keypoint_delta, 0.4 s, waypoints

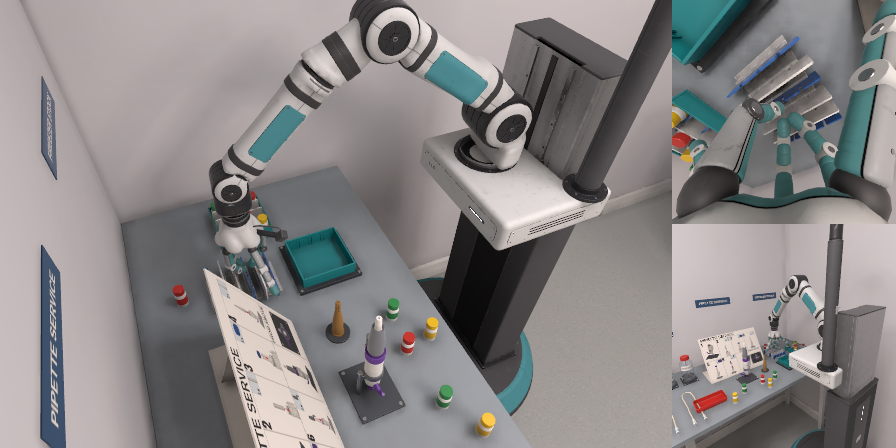R -211 864 728, 0 100 0, -92 0 -39, 9, tips 0 -12 147, 112 -37 130, 7 10 147, -8 10 147, -112 -37 130. Base. Camera 947, 0 71 71, 100 0 0

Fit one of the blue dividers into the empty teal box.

R497536502497500499505500503t500500500i501499499m500500500r500500500l499500499 B500500500
